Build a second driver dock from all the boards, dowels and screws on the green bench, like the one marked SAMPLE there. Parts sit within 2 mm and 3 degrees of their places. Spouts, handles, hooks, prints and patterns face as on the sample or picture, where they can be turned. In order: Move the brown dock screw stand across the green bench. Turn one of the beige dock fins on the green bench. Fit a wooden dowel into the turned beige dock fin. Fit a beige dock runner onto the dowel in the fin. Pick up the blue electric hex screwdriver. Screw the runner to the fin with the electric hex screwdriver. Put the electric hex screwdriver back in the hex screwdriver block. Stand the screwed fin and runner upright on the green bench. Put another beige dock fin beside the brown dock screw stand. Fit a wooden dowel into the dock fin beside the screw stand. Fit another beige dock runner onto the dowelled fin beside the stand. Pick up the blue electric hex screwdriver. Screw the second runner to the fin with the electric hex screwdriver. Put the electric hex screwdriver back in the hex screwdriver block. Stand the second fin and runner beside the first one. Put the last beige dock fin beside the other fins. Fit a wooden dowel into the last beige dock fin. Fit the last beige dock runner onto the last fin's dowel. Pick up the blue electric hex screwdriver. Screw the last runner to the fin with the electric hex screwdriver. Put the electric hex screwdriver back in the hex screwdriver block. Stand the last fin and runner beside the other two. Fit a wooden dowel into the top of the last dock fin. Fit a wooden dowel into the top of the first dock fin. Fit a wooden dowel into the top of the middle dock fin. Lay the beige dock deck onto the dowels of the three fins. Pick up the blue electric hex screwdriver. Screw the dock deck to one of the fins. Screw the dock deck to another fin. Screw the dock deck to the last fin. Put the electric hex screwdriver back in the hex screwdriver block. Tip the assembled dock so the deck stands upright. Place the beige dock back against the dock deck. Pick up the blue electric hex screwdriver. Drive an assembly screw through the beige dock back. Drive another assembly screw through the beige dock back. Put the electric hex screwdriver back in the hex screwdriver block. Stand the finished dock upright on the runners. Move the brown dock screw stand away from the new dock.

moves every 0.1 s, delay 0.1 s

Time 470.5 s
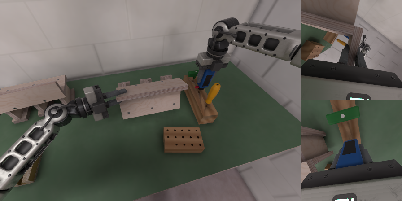C550 R559598362500600500599500514042e592533299 L475586336586513549490409541018e398588243 E500550

L498489512478501494500e491489524
L497492513478501494500e495491523
L497495514478501494500
L497498514478501494500
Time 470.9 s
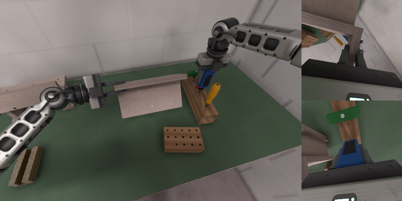C550 R559598362500600500599500514042e592533299 L474583342587520545484425565018e395583253 E500550

L497501514478501494500
L498505513478501494500
L498508513478501495500
L498511513478501495500
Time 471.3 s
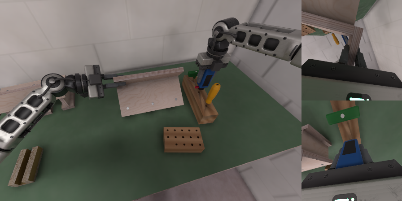C550 R559598362500600500599500514042e592533299 L473583349589526538480448583018e396580262 E500550

L498514512478501495500
L498516511480501495500
L498518510481501496500
L498519510482501496500
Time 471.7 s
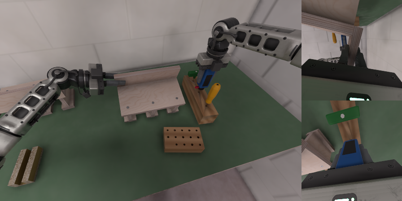C550 R559598362500600500599500514042e592533299 L471589354591530529477478595018e399578270 E500550

L499519508483501496500
L500515505487501497500
L501510503492501499500
L501504501
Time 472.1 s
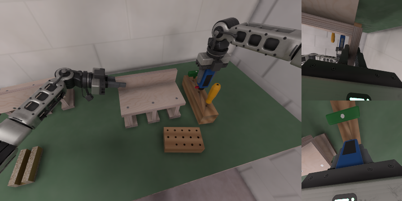C550 R559598362500600500599500514042e592533299 L471596357593531522477500597018e403578275 E500550

hold
hold
R500500500500500500540 L500501499500500501524
R500500500500500500540
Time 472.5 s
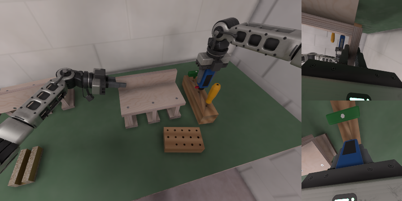C550 R559598363500600500599500514053e592533299 L471596357593531522477500597035e404578275 E500550

R500500499500500500540 L500500500
R500500499500500500528
hold
R500500500
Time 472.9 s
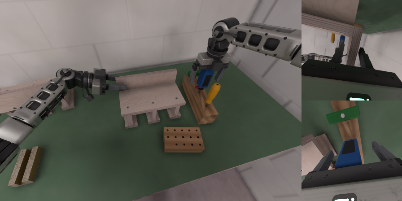C550 R559598362500600501599500514110e592533299 L471596357592531522477500597042e403578275 E500550

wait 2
R500498500 L497499500
R500493500 L493498499
R500482500 L486496497
R500470500 L479493495
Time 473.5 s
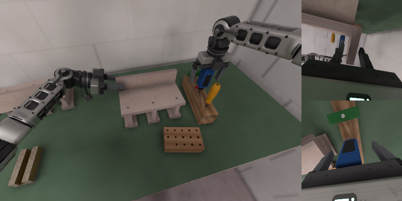C550 R559594362500600500599500514110e592531299 L468595357592531522477500597042e402577274 E500550

R499462499500501500500 L478492495
R498460496499502500500e501479499 L483494496
R496465491499505501500 L490497498
R493475485499510501500
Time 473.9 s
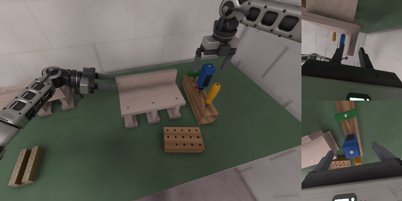C550 R558578361500600500599500510110e593523298 L461593355592531522477500597042e398575272 E500550

R490487478498514501500
R487497473497517502500
R486503470497519503500 L500500500
R485506470497519503500
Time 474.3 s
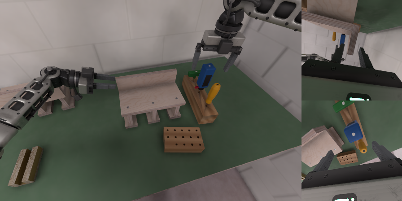C550 R553576350497600497599503486110e598522294 L460593355592531522477500597042e398575272 E500550

R485507470497519502500
R484508470497520502500
R485509471497520503500
R486510471497520503500
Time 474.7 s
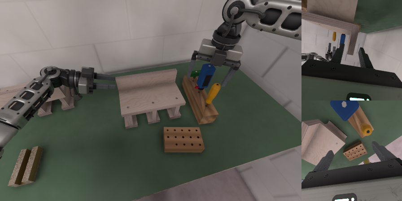C550 R546579337492600495591505459110e603524291 L460592355592531522477500597042e398575272 E500550

R486511472497519502500
R486513472497519502500
R486515473497520503500e506503494
R487516474497520503500
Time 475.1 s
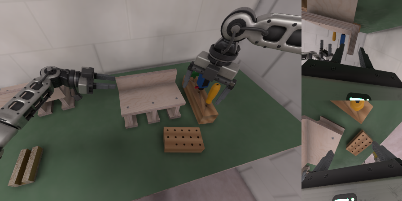C550 R540584325487599494575506434110e606526288 L460592355592531522477500597042e398575272 E500550

R487518476497519502500
R488520476497519502500
R489522478497520503500
R490524481498520503500
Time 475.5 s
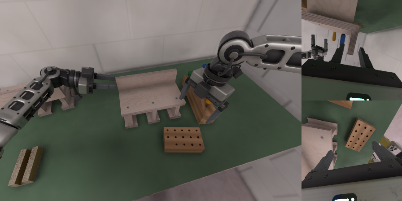C550 R535593315482598495553505416110e608530286 L460593355592531522477500597042e398575272 E500550

R491527483497519502500
R492528485497519502500
R493529488497520502500
R494530490497520503500
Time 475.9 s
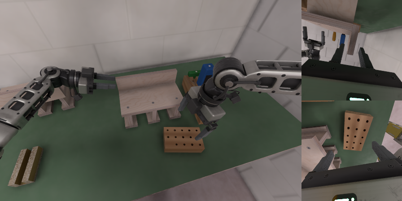C550 R531604309478598497527503404110e609536285 L460593355592531522477500597042e398575272 E500550

R496530493498518503500
R498527495498516502500
R498521497498513501500e499510499
R499514499499509501500e497505501
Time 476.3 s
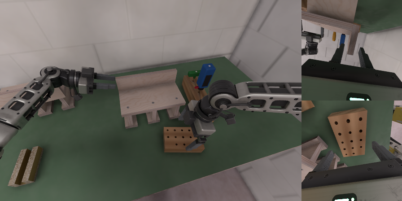C550 R530616306475597499503500400110e609542283 L460592355592531522477500597042e398575272 E500550

R500508500
R500503500500501500500
hold
R500500500500500500500
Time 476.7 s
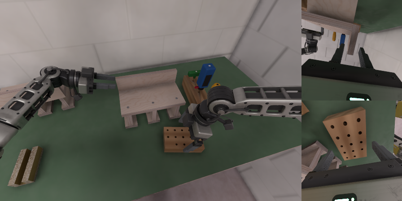C550 R530618306474597500499500400110e609542283 L460592355592531522477500597042e398575272 E500550

hold
R500502500
R500505500
R500511500
R500517500
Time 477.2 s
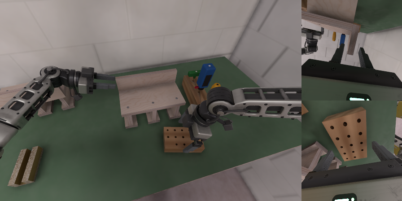C550 R530620306474597500499500400110e608544283 L460592355592531522477500597042e398575272 E500550

R500520500
R500520500
R500516500
R500510500
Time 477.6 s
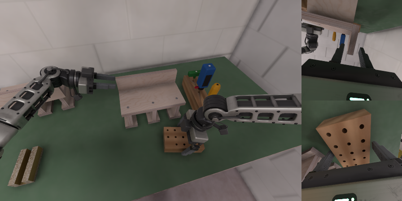C550 R530629306474597500499500400110e607548284 L460592355592531522477500597042e398575272 E500550

R500505500
hold
hold
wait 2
R500500500500501500460 L496495498
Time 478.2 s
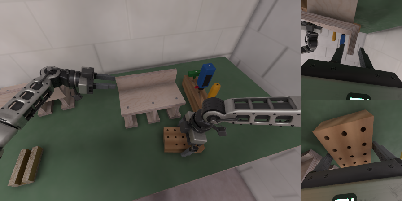C550 R530629306474597500499500400110e606548284 L460592355592531522477500597042e398575272 E500550

R500500500500501500460 L490488495
R500500500500500500460 L478482490e487494489
L466479485
L456482480
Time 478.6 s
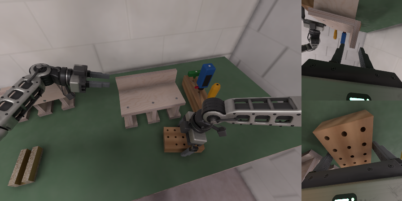C550 R530630306474597500499500400110e606548284 L452586351592532522477500597042e392573268 E500550

R500499499 L451487477
R500496500500500500460 L449493477
R500490500500500500490 L449497477
R500479501501500500490 L448503476
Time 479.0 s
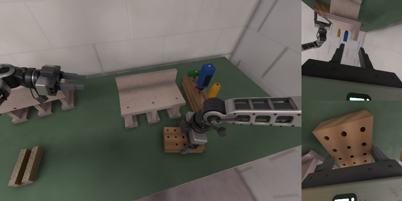C550 R530628306474597500499500400089e607548283 L430582341592531522477500597042e382566257 E500550

R500468501500500500490e507483499 L449508476
R502456501e508478498 L454514479
R504448503500500500500e509475496 L460518482
R506445504e510473494 L472518487
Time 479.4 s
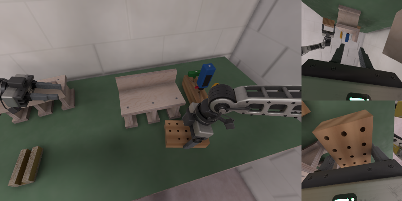C550 R531611307474597500499500400090e610539282 L411587332592531522477500597042e378563251 E500550

R509444506 L484513492
R514445509 L494508497
R518447513
R522450516 L500501500
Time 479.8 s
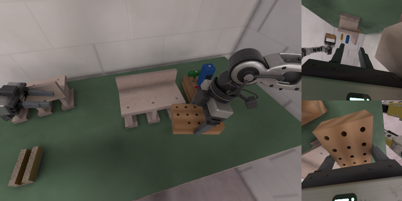C550 R536588311474597500499500400090e615529278 L406591330592531522477500597042e379563251 E500550

R526453519
R530457522
R534462525
R538468528
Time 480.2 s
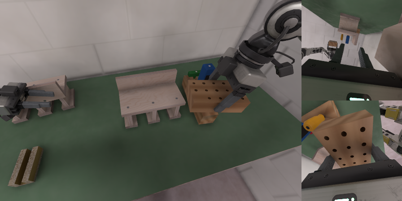C550 R549570320474597500499500400090e618524273 L406591330592531522477500597042e379563251 E500550

R541474529
R540481528
R536487525
R526492519e499496501
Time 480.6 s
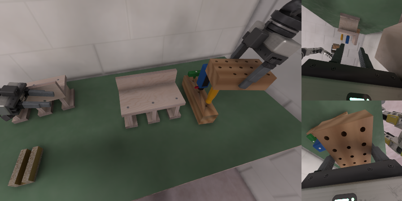C550 R565561331474596500499500400090e618523272 L406591330592531522477500597042e379563251 E500550

R516495512e499496501
R507498506e499497501
hold
hold
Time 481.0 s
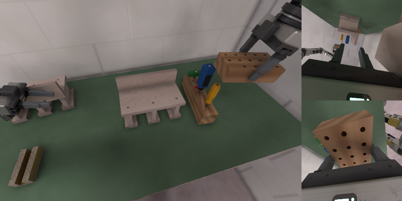C550 R570561335474597500499500400090e618521272 L406591330592531522477500597042e379563251 E500550

hold
L500498500501502501500
L500495499503504502500
L501491499506506505500
L502487499508508507500
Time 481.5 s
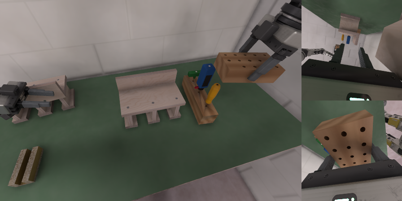C550 R570561335474597500499500400090e618521272 L406590330592533519481496598042e378562252 E500550

L504484499510511509500
L505484500511512510500
L507484500512513510500
L509485501512513510500
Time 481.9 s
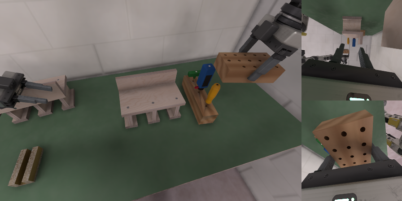C550 R570561335474597500499500400090e618521272 L408583330590543510498480598042e377559255 E500550

L511487502511512510500
L512488502511512510500
L514490502511513510500
L515492503512513510500e505502512
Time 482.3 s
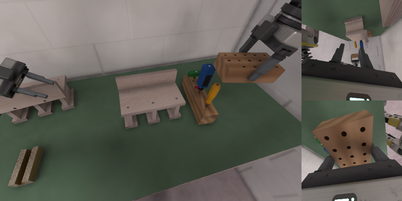C550 R570561335474597500499500400090e618521272 L413578331584555502520465592042e378557259 E500550

L516495504512512510500e505502512
L517497504511512509500
L517499505511512510500
L517502505512512510500
